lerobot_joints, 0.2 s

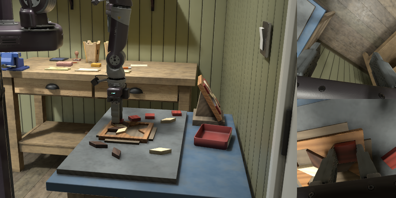R joints 24 46 47 93 -2 -7 5, 314 -302 59, 0 0 -100, 46 89 0, 38. L joints -9 19 9 115 0 37 9, 405 137 343, 0 0 -100, 0 100 0, 94. Torso joints 865. Base. Camera 14 -1547 488, 31 91 -27, 95 -32 1
{"right_j1.pos": 24.2, "right_j2.pos": 46.0, "right_j3.pos": 47.0, "right_j4.pos": 93.3, "right_j5.pos": -2.2, "right_j6.pos": -6.7, "right_j7.pos": 5.3, "right_grip.pos": 40, "left_j1.pos": -8.6, "left_j2.pos": 19.2, "left_j3.pos": 8.6, "left_j4.pos": 115.4, "left_j5.pos": -0.4, "left_j6.pos": 36.9, "left_j7.pos": 8.9, "left_grip.pos": 100, "t1.pos": 865.1, "forward.pos": 0.0, "left.pos": 0.0, "turn_left.pos": 0.0}

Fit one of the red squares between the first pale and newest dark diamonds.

{"right_j1.pos": 24.3, "right_j2.pos": 46.5, "right_j3.pos": 47.2, "right_j4.pos": 93.0, "right_j5.pos": -2.1, "right_j6.pos": -7.0, "right_j7.pos": 5.2, "right_grip.pos": 36, "left_j1.pos": -8.7, "left_j2.pos": 19.2, "left_j3.pos": 8.6, "left_j4.pos": 115.4, "left_j5.pos": -0.4, "left_j6.pos": 36.9, "left_j7.pos": 9.0, "left_grip.pos": 100, "t1.pos": 865.2, "forward.pos": 0.1, "left.pos": 0.2, "turn_left.pos": 0.0}
